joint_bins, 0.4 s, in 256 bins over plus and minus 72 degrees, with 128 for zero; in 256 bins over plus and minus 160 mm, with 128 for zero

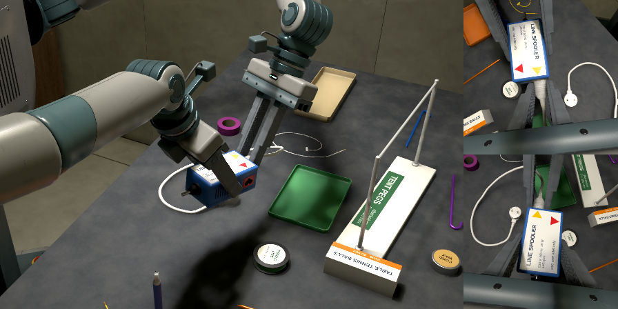R joints 105 20 -99 112 -90 55 24, 554 94 161, 16 45 -88, 94 -34 0, 65. L joints 118 45 -123 102 -44 60 107, 568 173 159, -15 -48 -86, -94 34 -3, 22. Torso joints 560. Camera 948 -623 820, -37 71 -60, 88 48 2

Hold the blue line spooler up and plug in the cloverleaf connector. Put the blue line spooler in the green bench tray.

128 128 128 128 128 128 128 109 129 128 127 126 126 131 127 0 128
